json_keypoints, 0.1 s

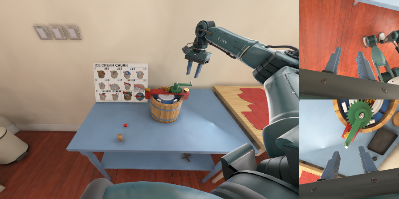R 520 -465 301, 0 2 -100, 97 26 0, 41. L 387 331 330, 0 0 -100, -44 -90 0, 34. Base. Head -23 39. Camera 108 -33 562, 72 -30 -63, -39 -92 0
{"right": {"points": [521.0, -466.9, 421.4, 491.0, -472.6, 301.4, 549.8, -456.8, 301.4]}, "left": {"points": [387.1, 331.3, 450.3, 375.2, 307.1, 330.3, 398.8, 355.6, 330.3]}, "base": [0.0, 0.0, 0.000], "head": [-0.401, 0.680]}

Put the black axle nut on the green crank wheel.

{"right": {"points": [521.0, -467.4, 421.0, 491.0, -473.1, 301.0, 549.8, -457.3, 301.0]}, "left": {"points": [387.0, 330.4, 450.7, 375.0, 306.3, 330.7, 398.7, 354.8, 330.8]}, "base": [-1.1, -9.7, 0.018], "head": [-0.400, 0.680]}
